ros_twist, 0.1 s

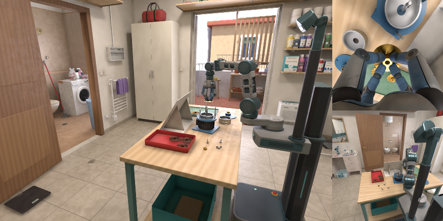R 535 -91 224, 1 0 -100, 95 -31 1, 19, tips 0 -20 156, 19 0 157, 0 18 156, -19 0 157. Base. Camera 291 1434 585, 36 -88 -29, -93 -38 -1

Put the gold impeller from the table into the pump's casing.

twist: {linear: {x: -0.027, y: 0.234, z: 0.068}, angular: {x: 0.03, y: 0.03, z: -0.21}}
gripper: {position: 0.005}
thumb: {thumb_x: 0.000, thumb_y: 0.000, thumb_z: 0.000}
index: {index_x: 0.000, index_y: 0.000, index_z: 0.000}
middle: {middle_x: 0.000, middle_y: 0.000, middle_z: 0.000}
ring: {ring_x: 0.000, ring_y: 0.000, ring_z: 0.000}
cmd_vel: {linear: {x: 0.000, y: 0.000}, angular: {z: 0.00}}
